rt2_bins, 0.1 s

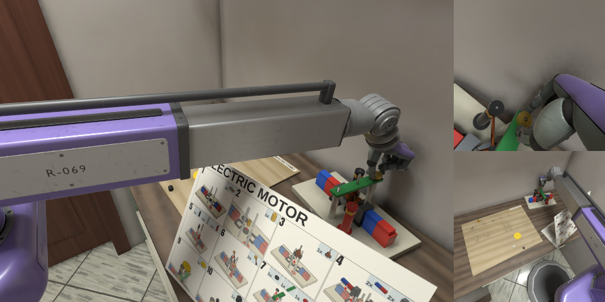R 883 -153 134, 0 0 -100, 100 -8 0, 8, tips 15 28 122, 15 66 123, 6 36 87, -8 32 78, -18 32 70. Base. Camera 282 -422 584, 41 72 -57, 86 -51 -3

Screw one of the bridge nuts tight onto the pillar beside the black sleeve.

0 128 128 128 128 128 128 255 130 136 124 130 119 125 128 127 128 128 128 128 128 127 127 128 128 128
